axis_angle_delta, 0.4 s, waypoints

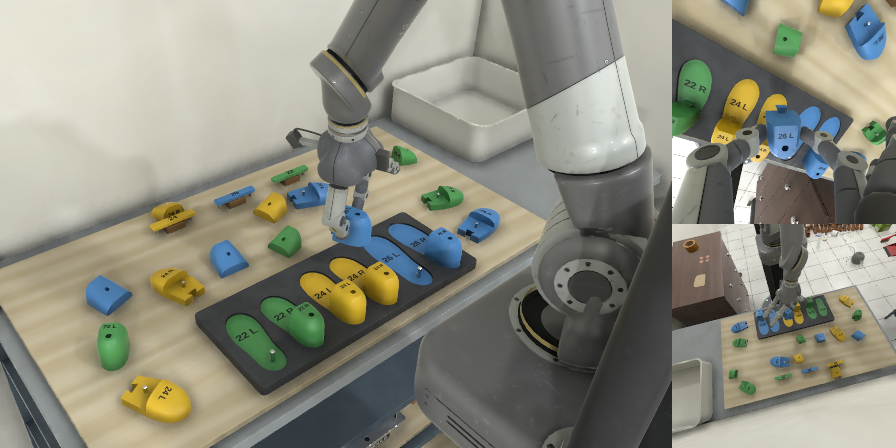R 491 -39 145, 8 -15 -99, 42 -89 17, 39, tips 0 -33 176, 30 126 155, 0 29 179, -30 127 155. Base. Camera -168 576 781, 60 -54 -59, -64 -76 3

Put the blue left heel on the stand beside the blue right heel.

position: -6.9 -6.9 -2.0; rotation: -0.01 0.02 -1.00 21.5; gripper: 2.4; thumb: 0.0 2.6 -1.0; index: 0.0 -0.1 0.1; middle: 0.0 -4.0 -1.8; ring: 0.0 -0.1 0.1
base: 0.0 0.0 0.0
